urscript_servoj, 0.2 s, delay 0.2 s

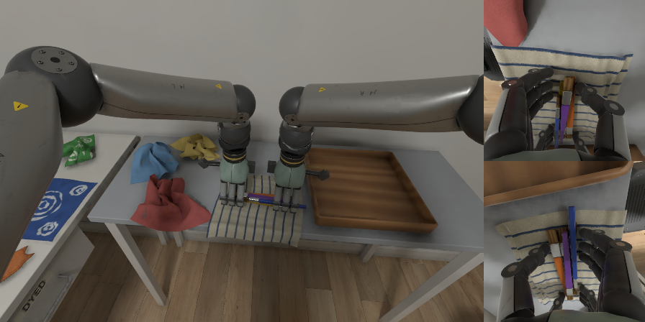R joints 108 12 -120 81 -67 21 -16, 592 -77 22, 0 -1 -100, -100 9 0, 46, tips 0 -33 145, 23 31 147, 0 31 147, -23 31 147. L joints 108 10 -120 80 -66 21 -26, 596 67 21, 1 1 -100, 100 -8 1, 35, tips 0 27 145, 23 -25 147, 0 -26 147, -23 -25 147. Torso joints 614. Base. Camera 140 7 549, 75 7 -66, 9 -100 0
servoj([1.8878, 0.2091, -2.0940, 1.4198, -1.1678, 0.3663, -0.2718]) # right
rq_move(162) # right
set_thumb([0.000, -0.033, 0.145]) # right
set_index([0.023, 0.031, 0.147]) # right
set_middle([0.000, 0.031, 0.147]) # right
set_ring([-0.023, 0.031, 0.147]) # right
servoj([1.8857, 0.1754, -2.1021, 1.3883, -1.1595, 0.3744, -0.4452]) # left
rq_move(183) # left
set_thumb([0.000, 0.027, 0.145]) # left
set_index([0.023, -0.025, 0.147]) # left
set_middle([0.000, -0.026, 0.147]) # left
set_ring([-0.023, -0.025, 0.147]) # left
set_torso([0.614])
set_base([0.000, 0.000, 0.0000])

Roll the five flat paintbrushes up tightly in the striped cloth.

servoj([1.8880, 0.2179, -2.0824, 1.4555, -1.1700, 0.3512, -0.2471]) # right
servoj([1.8888, 0.1980, -2.0947, 1.4312, -1.1603, 0.3581, -0.4272]) # left
rq_move(184) # left
